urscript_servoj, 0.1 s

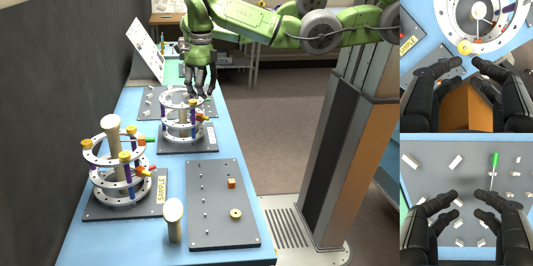R joints 19 -11 51 58 41 -121 -70, 469 -333 74, 0 0 -100, -3 100 0, 24, tips 18 -20 147, 18 20 147, -18 20 146, -18 -20 146. L joints -18 -24 89 43 53 -139 124, 459 74 207, -1 0 -100, -61 -79 0, 14, tips 19 15 147, 18 -14 146, -18 -15 147, -18 15 146. Torso joints 822. Base. Camera 524 857 564, -6 -84 -54, -100 8 0
servoj([0.3329, -0.1959, 0.8885, 1.0123, 0.7169, -2.1042, -1.2178]) # right
rq_move(206) # right
set_thumb([0.018, -0.020, 0.147]) # right
set_index([0.018, 0.020, 0.147]) # right
set_middle([-0.018, 0.020, 0.146]) # right
set_ring([-0.018, -0.020, 0.146]) # right
servoj([-0.3157, -0.4271, 1.5572, 0.7519, 0.9287, -2.4253, 2.1631]) # left
rq_move(227) # left
set_thumb([0.019, 0.015, 0.147]) # left
set_index([0.018, -0.014, 0.146]) # left
set_middle([-0.018, -0.015, 0.147]) # left
set_ring([-0.018, 0.015, 0.146]) # left
set_torso([0.822])
set_base([0.000, 0.000, 0.0000])

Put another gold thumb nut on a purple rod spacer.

rq_move(205) # right
set_thumb([0.018, -0.021, 0.147]) # right
set_index([0.018, 0.020, 0.146]) # right
set_ring([-0.018, -0.021, 0.146]) # right
set_thumb([0.019, 0.015, 0.146]) # left
set_index([0.018, -0.015, 0.146]) # left
set_base([0.000, 0.000, 0.0001])
